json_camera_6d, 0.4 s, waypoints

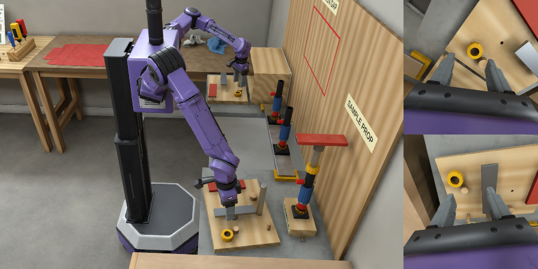R 87 252 1127, 9 79 61, -20 -59 78, 59. L 212 -295 1872, -1 80 59, -46 -53 71, 59. Base. Camera 1808, 1 -80 -60
{"right": {"position": [0.087, 0.252, 1.127], "rotation": [-0.976, 0.192, -0.107, -0.201, -0.586, 0.785], "gripper": 0.059}, "left": {"position": [0.212, -0.295, 1.872], "rotation": [-0.886, 0.270, -0.376, -0.463, -0.529, 0.711], "gripper": 0.059}, "base": [0.000, 0.000, 0.000]}

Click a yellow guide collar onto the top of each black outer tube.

{"right": {"position": [0.087, 0.300, 1.113], "rotation": [-0.975, 0.122, -0.183, -0.220, -0.593, 0.775], "gripper": 0.059}, "left": {"position": [0.209, -0.286, 1.890], "rotation": [-0.883, 0.270, -0.384, -0.469, -0.534, 0.703], "gripper": 0.059}, "base": [0.000, 0.000, 0.000]}
